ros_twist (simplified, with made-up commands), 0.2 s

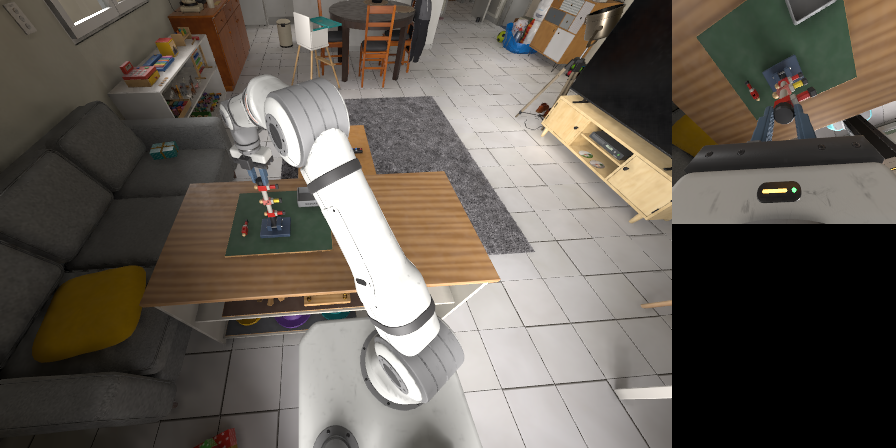R 609 336 1040, 0 0 -100, -38 -92 0, 28. Base. Camera -2 144 1580, 60 -6 -80, -9 -100 0

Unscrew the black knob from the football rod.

twist: {linear: {x: -0.002, y: 0.000, z: 0.001}, angular: {x: 0.00, y: 0.00, z: 1.94}}
gripper: {position: 0.019}
cmd_vel: {linear: {x: 0.000, y: 0.000}, angular: {z: 0.00}}
